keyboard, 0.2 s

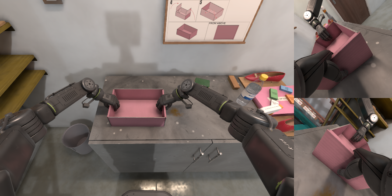R 91 634 428, -10 99 1, -99 -10 -1, 8, tips 13 32 104, 17 50 103, 4 53 104, -10 52 102, -23 54 91. L -192 635 429, 0 100 2, -100 0 0, 3, tips 14 -34 102, 17 -49 105, 4 -50 104, -10 -50 102, -23 -50 92. Base. Head 2 51. Camera 1467, 0 78 63, 100 0 0

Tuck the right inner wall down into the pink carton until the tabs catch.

R> l2 x8 L> x3
